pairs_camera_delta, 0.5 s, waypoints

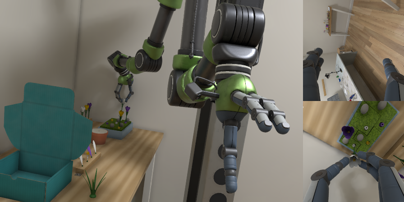R -161 -9 1824, -13 98 18, -88 -3 -47, 17, tips 0 -17 146, 12 17 147, -12 17 147. L 138 78 450, 0 71 -70, -17 69 70, 126, tips 0 75 145, 12 -74 147, -12 -74 147. Base. Camera 534, 12 -97 -19

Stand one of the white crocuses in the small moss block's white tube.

R: position x=-2 y=+18 z=+2 rotation rx=-0.1 ry=+0.0 rz=+0.0 grip=-15 thumb thumb_x=+0 thumb_y=+3 thumb_z=-1 index index_x=+0 index_y=-4 index_z=-1 middle middle_x=+0 middle_y=-2 middle_z=+0 | L: position x=+0 y=+0 z=+0
